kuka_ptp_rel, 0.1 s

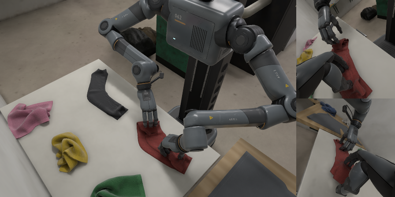R joints 43 49 -76 129 24 -51 44, 414 51 174, 5 9 -99, 57 82 11, 70, tips 16 4 123, 28 90 124, 6 90 124, -16 90 121. L joints 18 64 -30 116 85 -72 -50, 462 234 147, -1 15 -99, -4 99 15, 35, tips 17 -21 123, 26 -73 125, 6 -73 125, -15 -72 121. Torso joints 638. Base. Camera 840 459 953, -47 -48 -74, -71 71 0

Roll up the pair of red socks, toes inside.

R: PTP_REL {A1 0.65, A2 -0.85, A3 0.01, A4 -0.77, A5 0.82, A6 -0.37, A7 -0.12}
R: GRIP(78.4)
L: PTP_REL {A1 0.00, A2 -0.01, A3 0.01, A4 -0.06, A5 0.03, A6 -0.01, A7 -0.05}
L: GRIP(36.3)
